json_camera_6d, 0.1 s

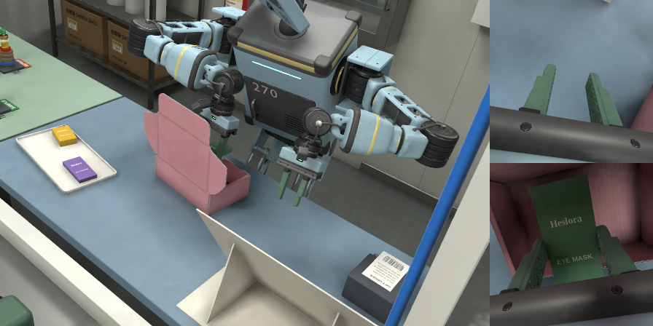R -99 -37 1471, -26 87 41, -72 -46 52, 57. L 112 90 1301, -32 93 19, -85 -37 38, 36. Base. Camera 933, 12 -82 -56
{"right": {"position": [-0.099, -0.037, 1.471], "rotation": [-0.644, 0.159, -0.748, -0.719, -0.460, 0.521], "gripper": 0.057}, "left": {"position": [0.112, 0.090, 1.301], "rotation": [-0.421, 0.037, -0.907, -0.849, -0.369, 0.378], "gripper": 0.036}, "base": [0.000, 0.000, 0.000]}

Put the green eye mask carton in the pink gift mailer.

{"right": {"position": [-0.094, 0.007, 1.474], "rotation": [-0.641, 0.131, -0.756, -0.714, -0.462, 0.526], "gripper": 0.053}, "left": {"position": [0.112, 0.091, 1.302], "rotation": [-0.421, 0.039, -0.906, -0.849, -0.370, 0.378], "gripper": 0.036}, "base": [0.000, 0.000, 0.000]}
